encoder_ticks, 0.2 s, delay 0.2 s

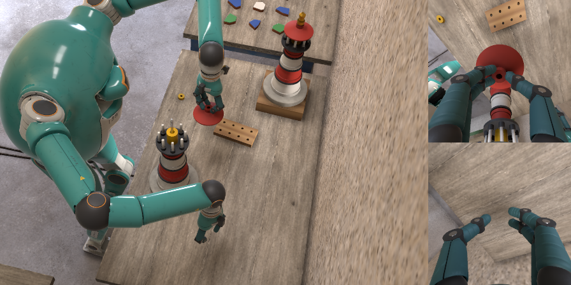R joints 87 67 -80 86 94 -78 -31, 530 -307 132, 0 0 -100, 37 93 0, 30, tips 0 -24 145, 12 23 146, -12 23 147. L joints 117 49 -90 102 -71 80 44, 437 60 261, 1 0 -100, 86 -50 0, 15, tips 0 18 145, 12 -13 147, -12 -14 147. Torso joints 468. Base. Camera 633 -941 1504, -10 57 -82, 97 23 4
3036,2811,1134,3022,3117,1166,1692,30,0,-24,145,12,23,146,-12,23,147,3379,2608,1029,3209,1241,2954,2547,15,0,18,145,12,-13,147,-12,-14,147,468,0,0,2048

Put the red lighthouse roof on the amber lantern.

3040,2815,1136,3027,3117,1165,1694,29,0,-24,145,12,23,146,-12,23,147,3475,2524,1066,3041,1330,3054,2502,0,0,3,140,12,-2,142,-12,-2,142,467,0,0,2048
